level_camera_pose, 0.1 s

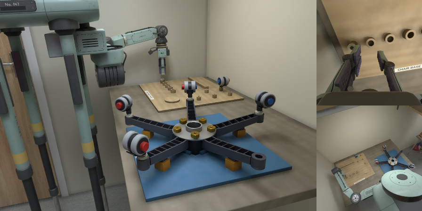R 11 317 1469, 0 100 -1, 5 -1 -100, 37. Base. Camera 419, -2 35 94, 100 6 0
R503579617500600499505499400037 B500500500

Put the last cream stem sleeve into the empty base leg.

R501582627500600500506500400037
